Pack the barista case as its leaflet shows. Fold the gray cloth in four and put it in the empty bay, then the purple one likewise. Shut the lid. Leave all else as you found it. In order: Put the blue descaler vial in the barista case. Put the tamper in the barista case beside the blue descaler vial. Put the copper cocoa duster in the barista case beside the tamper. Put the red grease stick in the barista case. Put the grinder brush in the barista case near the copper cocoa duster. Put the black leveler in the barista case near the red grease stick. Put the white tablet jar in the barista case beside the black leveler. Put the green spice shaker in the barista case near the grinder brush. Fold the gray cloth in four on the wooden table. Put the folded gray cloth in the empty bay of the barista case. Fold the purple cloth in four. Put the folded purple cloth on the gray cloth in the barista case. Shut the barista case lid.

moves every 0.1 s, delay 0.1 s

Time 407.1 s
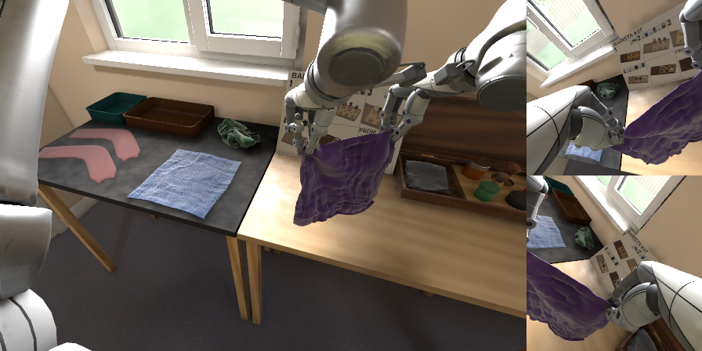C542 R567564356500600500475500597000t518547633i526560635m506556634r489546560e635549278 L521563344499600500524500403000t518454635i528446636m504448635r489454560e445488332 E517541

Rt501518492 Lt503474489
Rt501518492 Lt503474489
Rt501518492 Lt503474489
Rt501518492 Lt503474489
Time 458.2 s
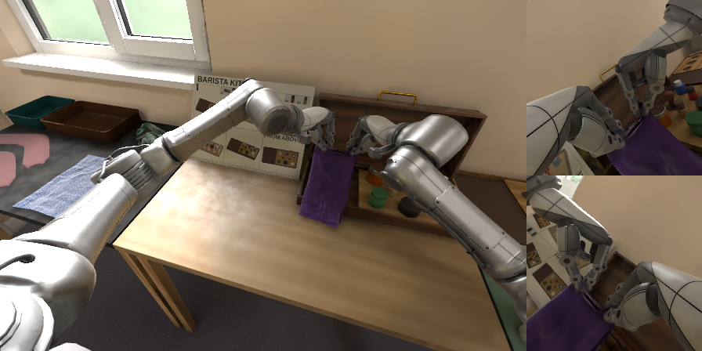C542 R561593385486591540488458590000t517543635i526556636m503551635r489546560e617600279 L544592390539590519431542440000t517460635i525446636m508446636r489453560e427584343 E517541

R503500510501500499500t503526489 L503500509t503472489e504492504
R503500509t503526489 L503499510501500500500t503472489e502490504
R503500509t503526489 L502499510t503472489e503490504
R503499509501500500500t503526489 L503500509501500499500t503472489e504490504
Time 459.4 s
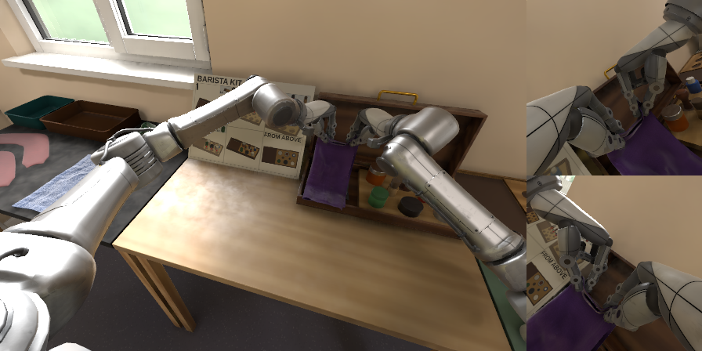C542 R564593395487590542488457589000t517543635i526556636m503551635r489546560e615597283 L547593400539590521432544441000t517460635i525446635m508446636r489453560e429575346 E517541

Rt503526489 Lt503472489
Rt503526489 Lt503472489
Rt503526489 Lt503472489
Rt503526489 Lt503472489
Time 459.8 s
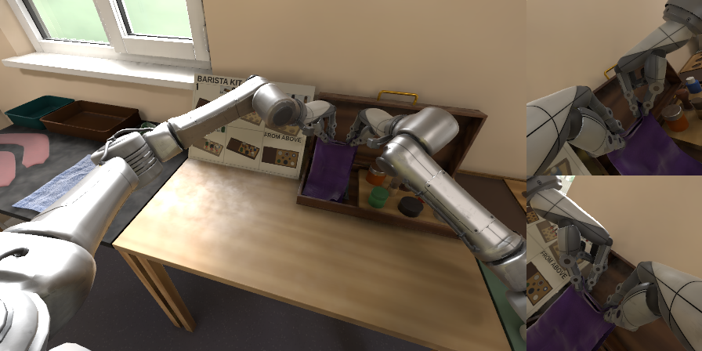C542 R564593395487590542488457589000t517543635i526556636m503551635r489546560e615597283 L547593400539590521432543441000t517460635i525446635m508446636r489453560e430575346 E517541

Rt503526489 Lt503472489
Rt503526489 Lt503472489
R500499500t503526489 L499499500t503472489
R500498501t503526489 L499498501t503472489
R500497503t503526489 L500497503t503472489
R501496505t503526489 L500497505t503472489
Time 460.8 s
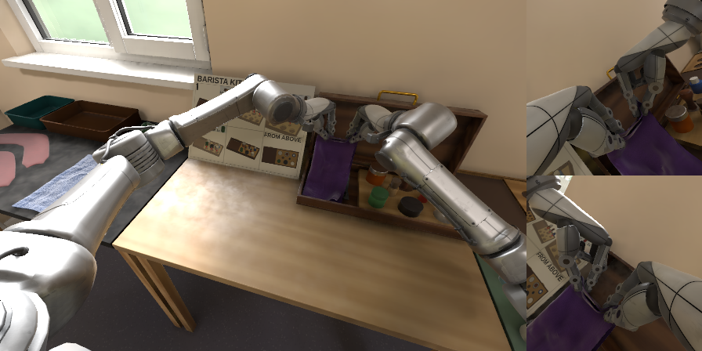C542 R564592398487590542488457589000t517543635i526556636m503551635r489546560e614596285 L547592403539590521432543441000t517460635i525446635m508446636r489453560e431574347 E517541

R501497503t503526489 L500497503t503472489
R500498501t503526489 L500498501t503472489
Rt503526489 Lt503472489
Rt503526489 Lt503472489
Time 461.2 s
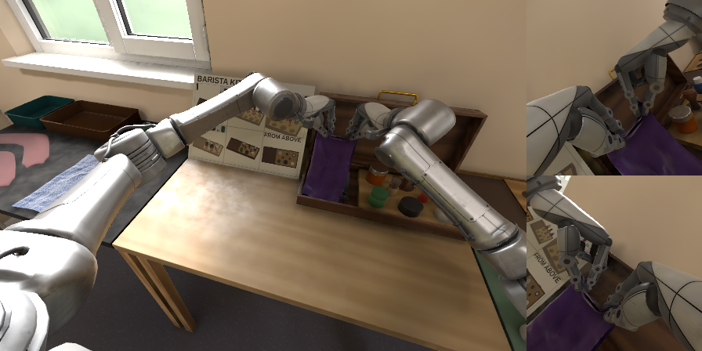C542 R565591400487590542488457589000t517543635i526556636m503551635r489546560e613595286 L547591405539590521432543441000t517460635i525446635m508446636r489453560e432573347 E517541

Rt503526489 Lt503472489
Rt503526489 Lt503472489
Rt503526489 Lt503472489
R501498499t503526489 L501498499t503472489
R502496500t503526489 L502497500t503472489
R503495501t503526489 L503496500t503472489
R503495501t503526489 L503495500t503472489
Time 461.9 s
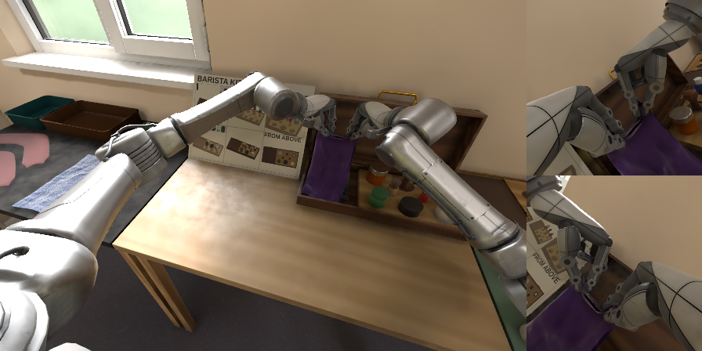C542 R565591400487590542488457589000t517543635i526556636m503551635r489546560e613595286 L548591405539590521432543441000t517460635i525446635m508446636r489453560e432573347 E517541

R504495500t503526489 L503495500t503472489
R504496500t503526489 L503495500t503472489
R503496500t503526489 L502495500t503472489
R502496500t503526489 L502496500t503472489
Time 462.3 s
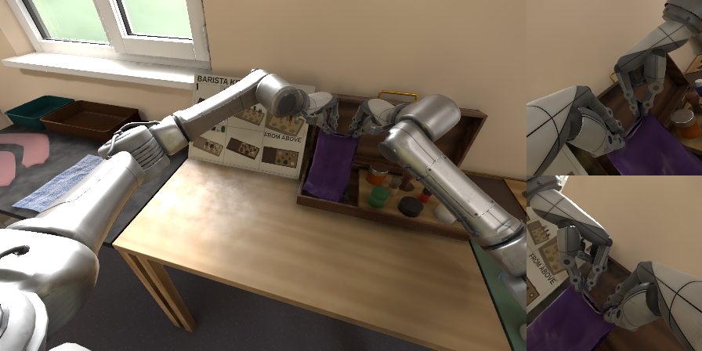C542 R567589401487590542488457589000t517543635i526556636m503551635r489546560e614593286 L549589406539590521432543442000t517460635i525446635m508446636r489453560e434572347 E517541

R501497500t503526489 L501497500t503472489
Rt503526489 Lt503472489
R500499499t503526489 Lt503472489
Rt503526489 Lt503472489
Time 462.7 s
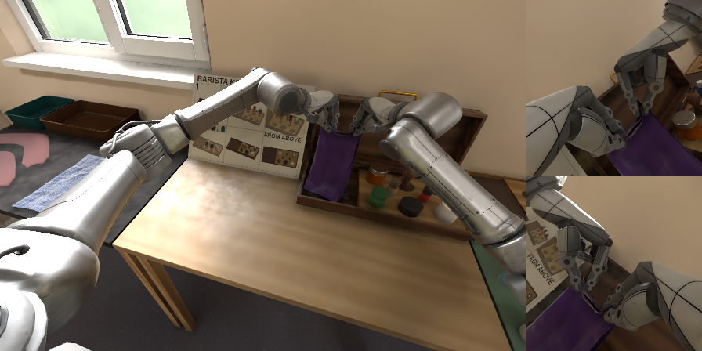C542 R567588401487590542488457589000t517543635i526556636m503551635r489546560e614592287 L550588406539590521432543441000t517460635i525446635m508446636r489453560e434572348 E517541

Rt503526489 Lt503472489
Rt503526489 Lt503472489
Rt503526489 Lt503472489
R501499498t503526489 Lt503472489
Rt503526489 Lt503472489
Rt503526489 Lt503472489
R500499499t503526489 Lt503472489
Rt503526489 Lt503472489
Rt503526489 L499499499501499500500t503472489
R499498500t503526489 Lt503472489
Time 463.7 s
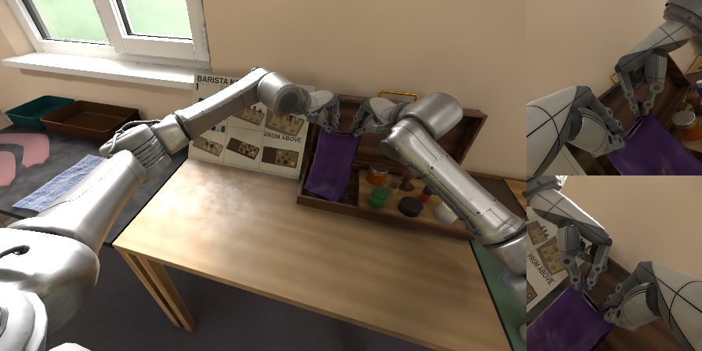C542 R567588401487590542488457589000t517543635i526556636m503551635r489546560e614592286 L550588406539590521432544441000t517460635i525446636m508446636r489453560e434572348 E517541

R499497500500498500500t503526489 L498498498500498500500t503472489
R498497500t503526489 L497498498t503472489
R498497501500498500500t503526489 L497498499500498500500t503472489
R498496501500497499500t503526489 L497499499500497500500t503472489
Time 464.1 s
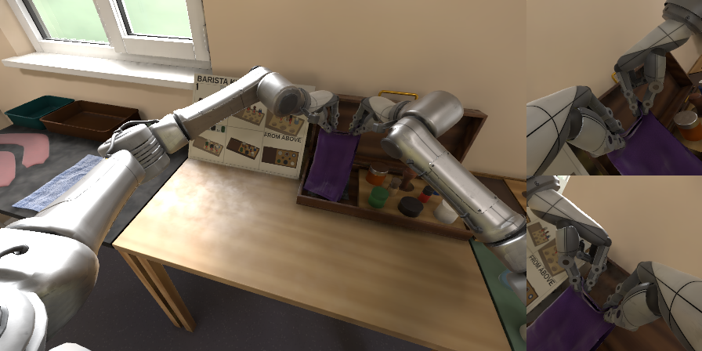C542 R567588401486590541486457589000t517543635i526556636m503551635r489546560e614592287 L549588406539589522433544440000t517460635i525446635m508446636r489453560e434571348 E517541

R499496501t503526489 L497499498500497500500t503472489
R499497500501498500500t503526489 L498499498500498500500t503472489
R499497501501497500500t503526489 L498499499500498500500t503472489
R499497501500497500500t503526489 L498499499500497500500t503472489
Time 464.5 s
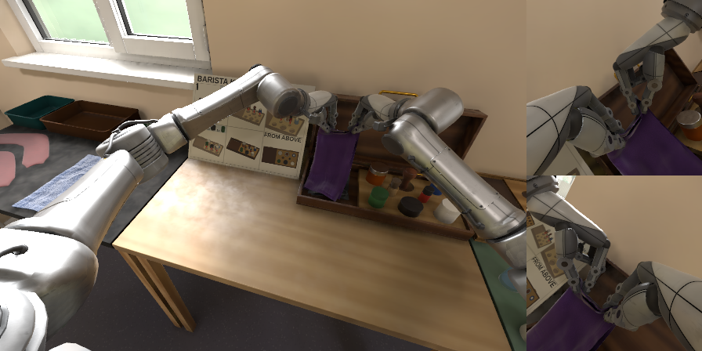C542 R566587402485590541483456588000t517543635i526556636m503551635r489546560e615590288 L548588406538589524436544437000t517460635i525446636m508446636r489453560e433571348 E517541

R499497501500498500500t503526489 L497499498t503472489
R499497500500498500500t503526489 L497498498500498500500t503472489
R499497500t503526489 Lt503472489
Rt503526489 Lt503472489
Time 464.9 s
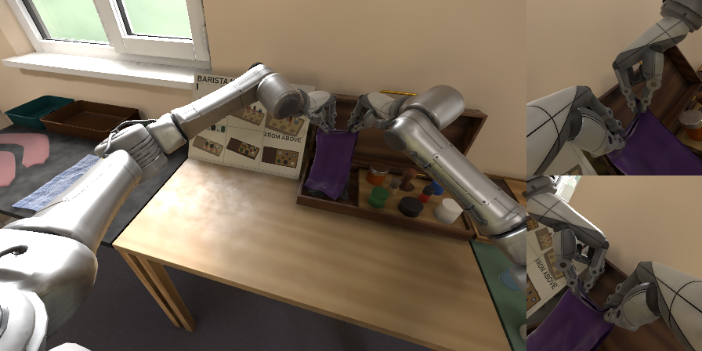C542 R565586403483590540480457588000t517543635i526556636m503551635r489546560e615589288 L547588406537589525438544435000t517460635i525446636m508446636r489453560e432571347 E517541

R500498499t503526489 Lt503472489
Rt503526489 Lt503472489
Rt503526489 Lt503472489
R500500498t503526489 L499501498t503472489
R499503497500501500500t503526489 L500503499501501501500t503472489
R499506496500502500500t503526489 L500507499501502501500t503472489
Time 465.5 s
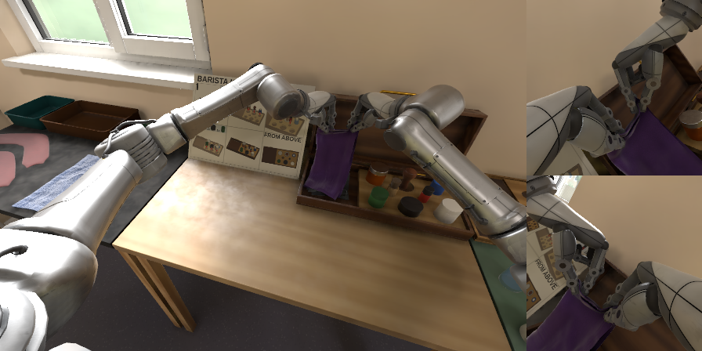C542 R565586403483590541480457588000t517543635i526556636m503551635r489546560e615589288 L547588406537589525438544435000t517460635i525446636m508446636r489453560e432571347 E517541

R499509495501503500500t503526489 L500509499500503500500t503472489
R499512494501503500500t503526489 L500512499500504499500t503472489
R499513494500503500500t503526489 L500512500501504500500t503472489
R498512494500503500500t503526489 L500512499501504500500t503472489e500502499
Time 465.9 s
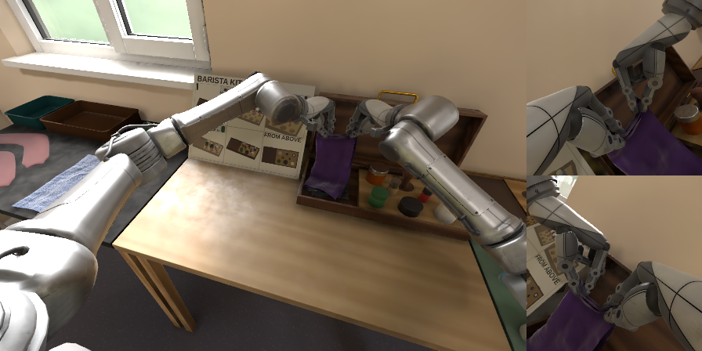C542 R565591401485590542483456588000t517543635i526556636m503551635r489546560e614593286 L547593406538589524435544438000t517460635i525446635m508446636r489453560e432573347 E517541

R498512493500503500500t503526489 L499511497500504500500t503472489e499498500
R498512493500503500500t503526489 L499511496500503500500t503472489e498499500
R498512493500503499500t503526489 L498512495500502500500t503472489e498500500
R497512493t503526489 L497512495500502500500t503472489e498500500
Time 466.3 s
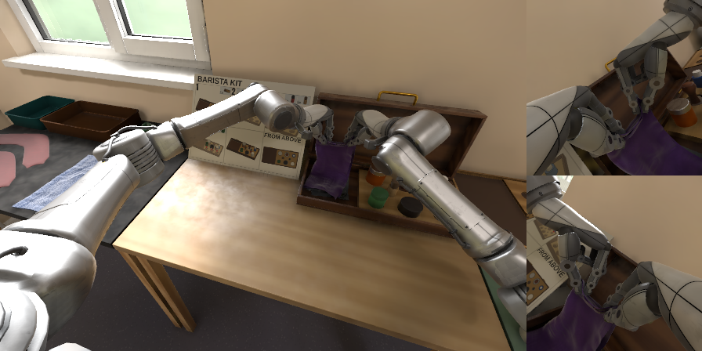C542 R564597399487590542487456589000t517543635i526556636m503551635r489546560e613598284 L547599406539589522432544442000t517460635i525446635m508446636r489453560e431573347 E517541

R497512493500502500500t503526489 L497511494t503472489e498499500
R497512492t503526489 L497511493499501500500t503472489e497501499
R497512492499501500500t503526489 L496511492499501500500t503472489
R496512492499501500500t503526489 L496511492t503472489
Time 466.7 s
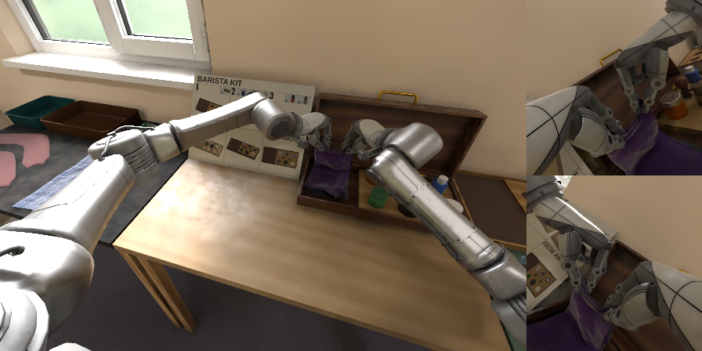C542 R563603396488590543489456589000t517543635i526556636m503551635r489546560e611603281 L546604404540589521431544443000t517460635i525446635m508446636r489453560e429573346 E517541

R496511491t503526489 L496510492499501501500t503472489e497501499
R495510490499501500500t503526489 L495509491t503472489e496497500
R495509490499501501500t503526489 L495508490499501501500t503472489e495496500
R495510490499501501500t503526489 L495509489t503472489e495499499
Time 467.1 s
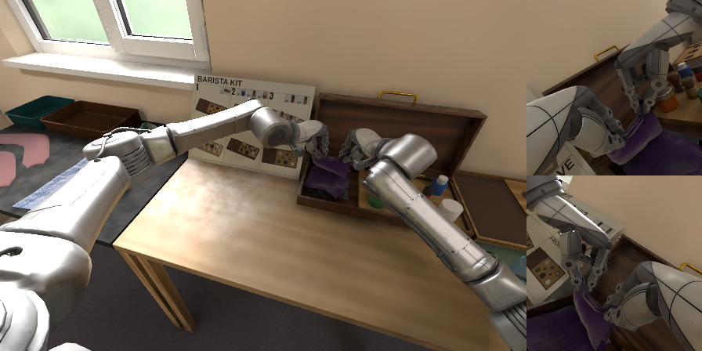C542 R561607393488590542491457590000t517543635i526556636m503551635r489546560e610607279 L544609400539590519430543443000t517460635i525446635m508446636r489453560e426574346 E517541

R495510489498501500500t503526489 L495509490498501500500t503472489
R495509489t503526489 L495509490t503472489
R495509489499500500500t503526489 L495509490498501501500t503472489
R496509490499500501500t503526489e501505495 L496508490t503472489
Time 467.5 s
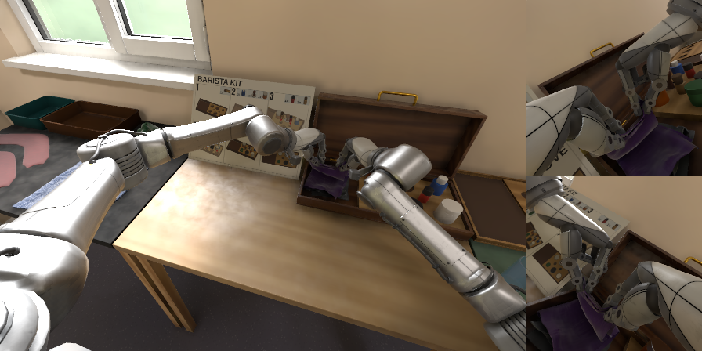C542 R559612389488591540492459591000t517543635i526556636m503551635r489546560e609611276 L542613397539590517429542443000t517460635i525446635m508446636r489453560e423574345 E517541

R496509490498501501500t503526489 L496508490t503472489
R496509490t503526489 L496508491499500500500t503472489
R495508490499500500500t503526489 L496507492t503472489
R496507491499500500500t503526489 L496506492499500501500t503472489
